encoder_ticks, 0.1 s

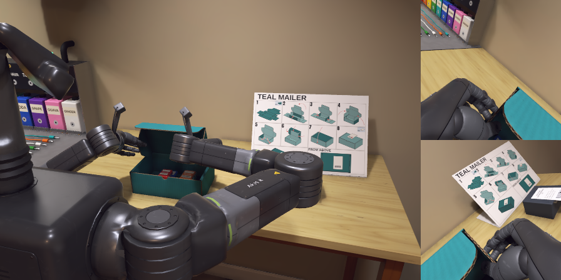R joints 91 38 -91 111 23 -81 161, 609 -117 159, 71 48 -51, 53 -84 -6, 8, tips 15 35 125, 22 60 126, 4 57 125, -12 56 121, -28 51 110. L joints 57 25 -49 110 3 -92 130, 606 106 158, 72 -46 -52, -51 -86 6, 9, tips 15 -34 125, 22 -60 127, 4 -56 125, -12 -50 122, -28 -52 109. Torso joints 262. Base. Camera -304 -394 608, 88 25 -40, 26 -97 -2
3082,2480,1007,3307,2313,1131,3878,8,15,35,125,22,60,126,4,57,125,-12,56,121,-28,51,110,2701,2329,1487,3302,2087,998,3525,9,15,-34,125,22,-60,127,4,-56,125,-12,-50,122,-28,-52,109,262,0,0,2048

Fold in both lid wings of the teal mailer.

3008,2513,1042,3341,2239,1171,3883,0,15,37,125,22,58,126,4,55,125,-12,56,121,-28,51,110,2647,2360,1487,3339,2069,1068,3556,0,15,-38,125,21,-53,125,4,-55,126,-13,-50,122,-28,-52,109,262,0,0,2048
